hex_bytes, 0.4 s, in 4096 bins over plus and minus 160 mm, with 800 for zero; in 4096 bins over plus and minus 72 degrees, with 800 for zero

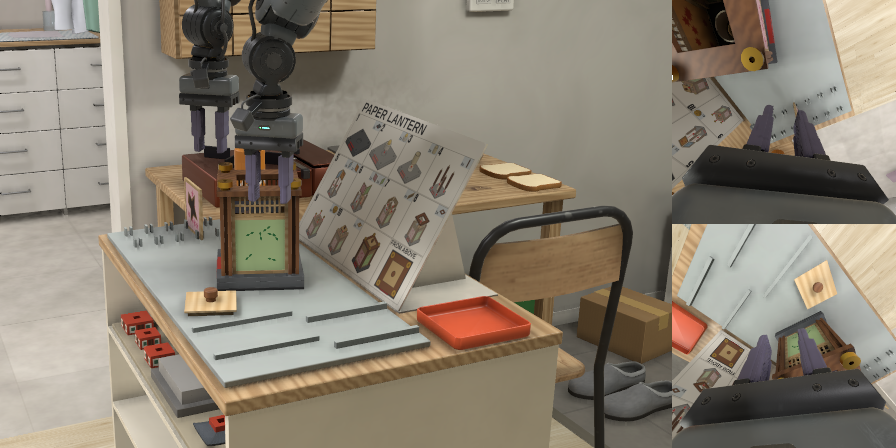R -96 408 1415, 0 100 0, -98 0 20, 39. L -217 389 1656, 0 100 0, -98 0 21, 31. Base. Camera 1362, 0 31 95, 100 -2 0

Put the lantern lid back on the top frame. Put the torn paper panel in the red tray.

962B15C2A8027FD4EA95B4B5A64A328037F84F8AB8800800800
